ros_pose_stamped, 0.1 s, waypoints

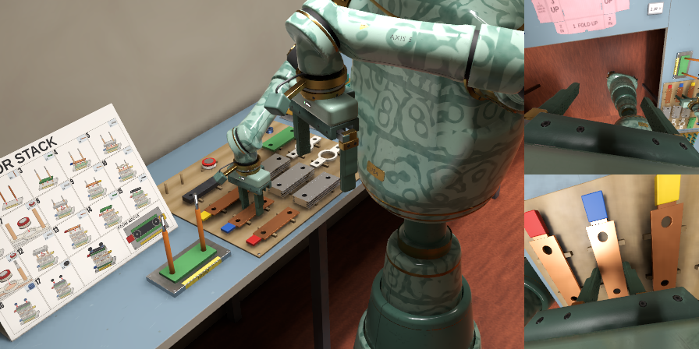R 274 -361 20, -1 0 -100, 35 -94 0, 39. L 427 254 527, 0 0 -100, 0 -100 0, 110. Base. Camera 880 987 1068, -36 -76 -54, -88 47 -8
right_pose: {position: {x: 0.2737, y: -0.3610, z: 0.0195}, orientation: {x: 0.984, y: 0.179, z: -0.005, w: 0.001}}
right_gripper: {position: 0.0394}
left_pose: {position: {x: 0.4268, y: 0.2543, z: 0.5267}, orientation: {x: 1.000, y: 0.001, z: -0.002, w: 0.001}}
left_gripper: {position: 0.1100}
base: {forward: 0.0000, left: 0.0000, turn_left: 0.000}

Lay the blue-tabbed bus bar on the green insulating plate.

right_pose: {position: {x: 0.2809, y: -0.3586, z: 0.0495}, orientation: {x: 0.984, y: 0.178, z: -0.004, w: 0.000}}
right_gripper: {position: 0.0293}
left_pose: {position: {x: 0.4266, y: 0.2545, z: 0.5259}, orientation: {x: 1.000, y: 0.000, z: 0.000, w: 0.000}}
base: {forward: 0.0002, left: 0.0001, turn_left: 0.001}
